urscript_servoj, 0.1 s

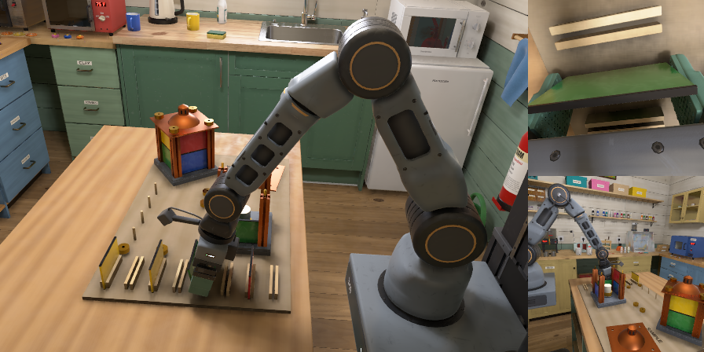R joints 6 25 123 6 17 -11, 478 -40 34, 25 0 -97, 0 -100 0, 88. Torso joints 512. Base. Camera 363 598 649, 1 -86 -52, -100 -4 5
servoj([0.1095, 0.4386, 2.1520, 0.0993, 0.2976, -0.1978])
rq_move(17)
set_torso([0.512])
set_base([0.000, 0.000, 0.0000])

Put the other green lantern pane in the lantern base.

servoj([0.1101, 0.4376, 2.1534, 0.0985, 0.3028, -0.1964])
rq_move(23)
set_base([0.000, 0.000, 0.0002])
